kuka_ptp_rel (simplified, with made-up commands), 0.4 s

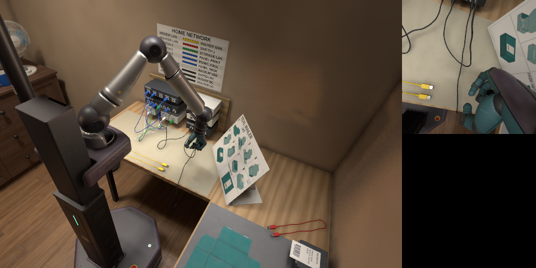R joints 31 47 -21 99 29 45 -46, 350 -275 174, -55 33 -77, 74 -22 -63, 7, tips 18 31 106, 18 63 108, 6 44 74, -10 40 66, -22 39 60. Torso joints 783. Base. Camera -411 -650 997, 71 29 -64, 45 -89 9

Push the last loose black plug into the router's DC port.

PTP_REL {A1 3.97, A2 -3.25, A3 4.79, A4 5.19, A5 -0.33, A6 -4.63, A7 -17.49}
GRIP(6.7)
SET_torso({t1 -0.9})
